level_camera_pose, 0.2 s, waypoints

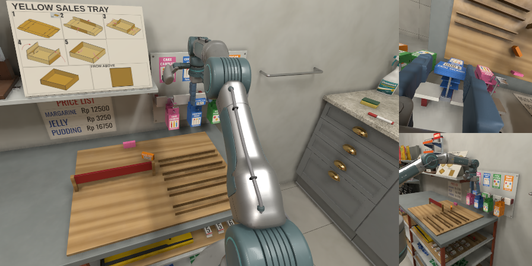R 10 470 926, -1 100 2, -94 0 -34, 65. Base. Camera 1507, 4 57 82, 100 -7 0
R503617482499600502406500466065 B500500500

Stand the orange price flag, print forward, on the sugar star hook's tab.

R503610479500600502407500464069
